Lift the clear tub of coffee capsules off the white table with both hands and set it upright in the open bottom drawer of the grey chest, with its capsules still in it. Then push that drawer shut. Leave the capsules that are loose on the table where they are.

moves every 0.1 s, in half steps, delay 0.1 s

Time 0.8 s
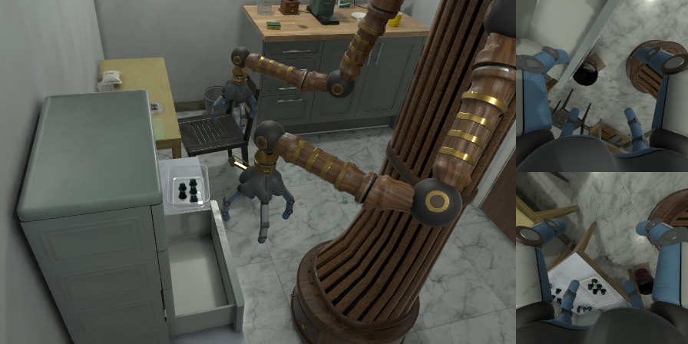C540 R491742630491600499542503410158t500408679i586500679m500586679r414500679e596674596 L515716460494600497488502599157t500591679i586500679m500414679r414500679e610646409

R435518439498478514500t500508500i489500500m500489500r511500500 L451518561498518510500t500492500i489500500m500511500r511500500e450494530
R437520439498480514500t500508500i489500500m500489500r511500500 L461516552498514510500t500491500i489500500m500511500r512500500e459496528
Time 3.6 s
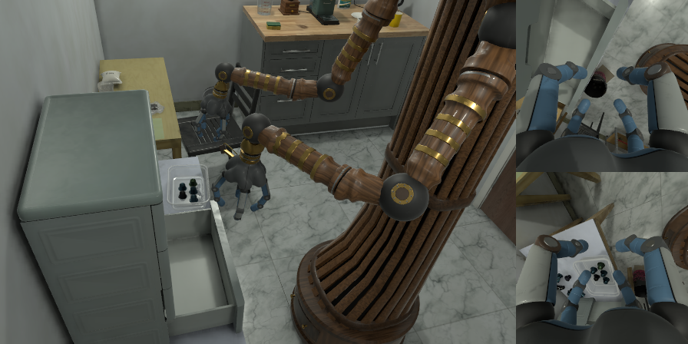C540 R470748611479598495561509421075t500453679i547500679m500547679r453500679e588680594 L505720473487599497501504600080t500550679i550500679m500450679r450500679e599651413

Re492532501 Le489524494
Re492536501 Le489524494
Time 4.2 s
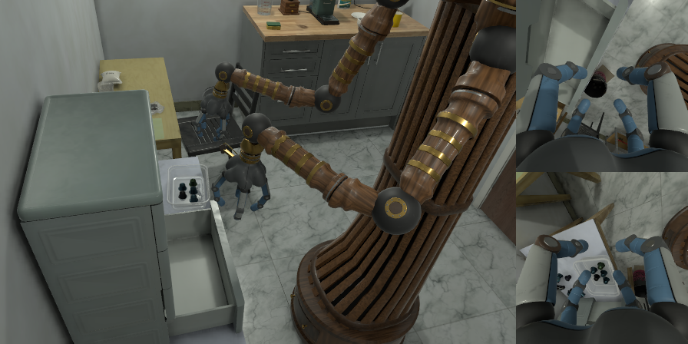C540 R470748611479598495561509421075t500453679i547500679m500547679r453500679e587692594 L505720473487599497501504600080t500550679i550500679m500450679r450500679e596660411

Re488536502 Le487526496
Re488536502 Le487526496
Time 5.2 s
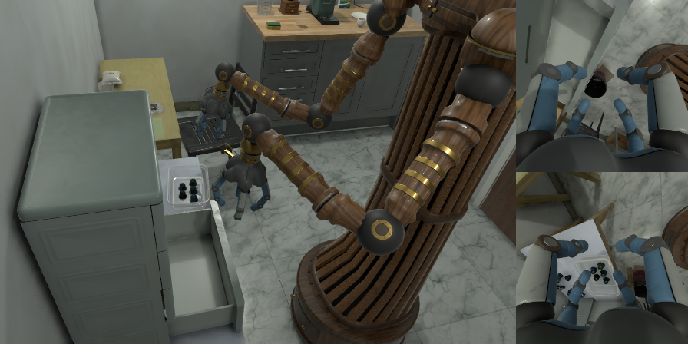C540 R470748611479598495561509421075t500453679i547500679m500547679r453500679e582713595 L505720473486599497501503600080t500550679i550500679m500450679r450500679e590675408

Re486522502 Le490516498
Re488516500 L504500501e492512499
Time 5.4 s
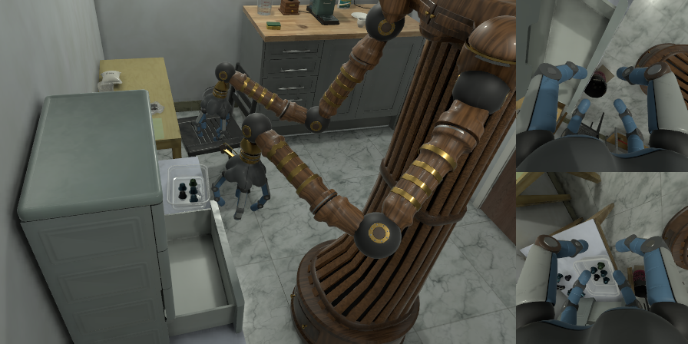C540 R470748611479598495561509421075t500453679i547500679m500547679r453500679e581716596 L505720473487599497501504600080t500550679i550500679m500450679r450500679e589677408

R502500500e490514500 Le492510499
Re492512501 L502500498
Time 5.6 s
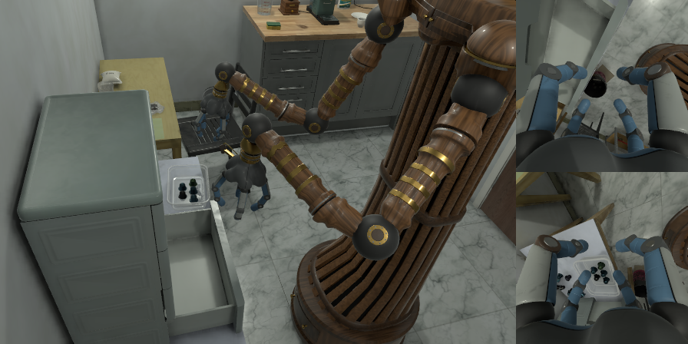C540 R470748611479598495561509421075t500453679i547500679m500547679r453500679e580718596 L505720473487599497501503600080t500550679i550500679m500450679r450500679e588678407

hold
hold
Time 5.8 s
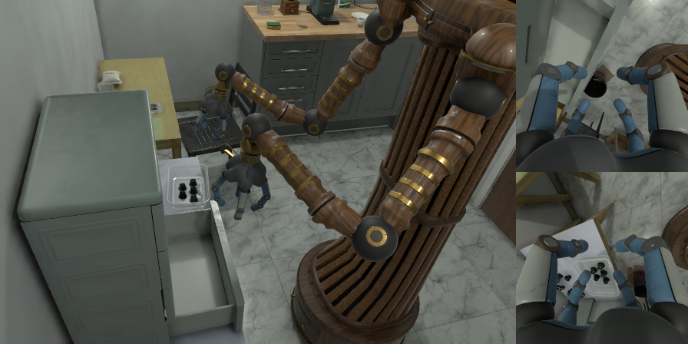C540 R470748611479598495561509421075t500453679i547500679m500547679r453500679e580719596 L505720473487599497501504600080t500550679i550500679m500450679r450500679e588679407

hold
hold
R497500493500496502500 L494500509500504502500e488492500
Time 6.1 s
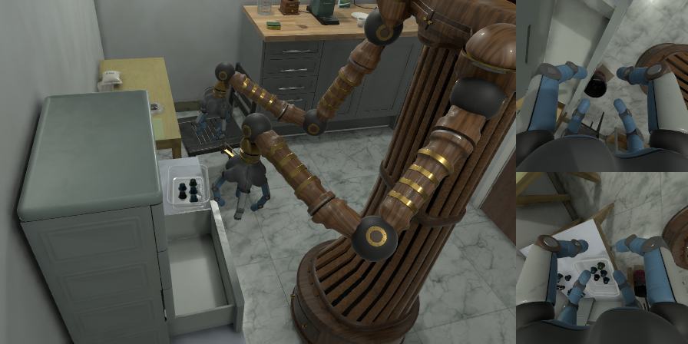C540 R470748611479598495561509421075t500453679i547500679m500547679r453500679e580718596 L505720473487599497501504600080t500550679i550500679m500450679r450500679e588679407

R488500486499494504500 L485500520499508504500e476478498
R474502473499490506500 L471502538499512506500e461464506
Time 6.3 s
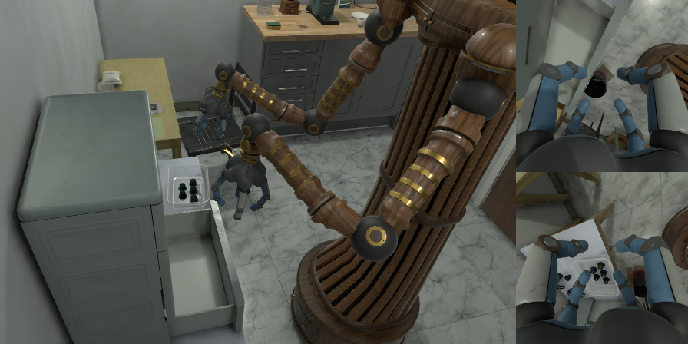C540 R469748610478597494562509422075t500453679i547500679m500547679r453500679e579719596 L504720474486599497503504600080t500550679i550500679m500450679r450500679e586676407

R459506463499484508500 L457502554499518508500e452466522
R449514453500480510500 L444504568496524510500e447476540
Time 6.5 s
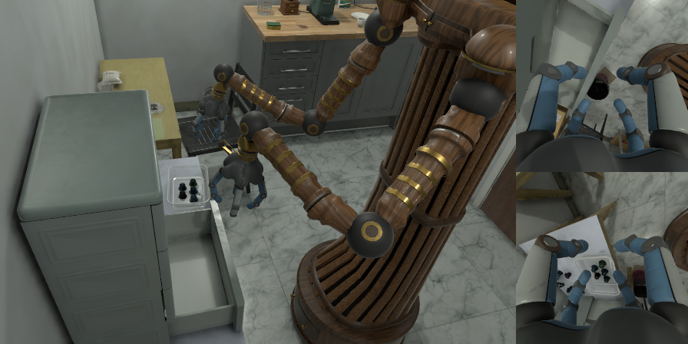C540 R465749607476597493566510425075t500453679i547500679m500547679r453500679e577718595 L499721479483599497508505600080t500550679i550500679m500450679r450500679e580672409

R446522448500482512500 L437508577496526513500e445480550
R453528454499488508500 L432512580496526513500e447480554
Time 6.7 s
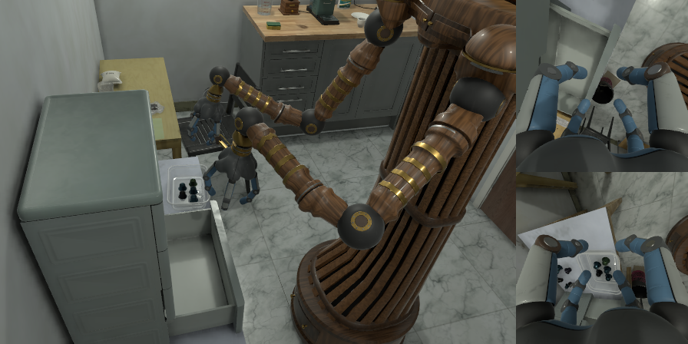C540 R459751601474596491571513431075t500453679i547500679m500547679r453500679e575717594 L492721487480598497518507598080t500550679i550500679m500450679r450500679e574670415

R463530464 L434514580498526514500e451490561
R472536471 L434518578498526514500e461502566
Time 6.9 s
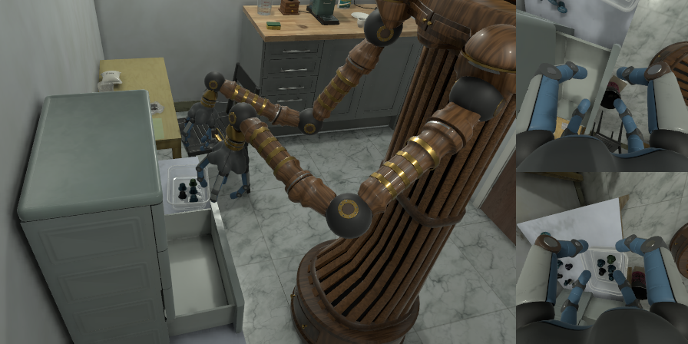C540 R454754597472595489573514433075t500453679i547500679m500547679r453500679e573716594 L484723496475597497527510596080t500550679i550500679m500450679r450500679e568668421

R480540476499500504500 L437524577498526514500e465502567
R485544481 L439532575498524514500e465496567
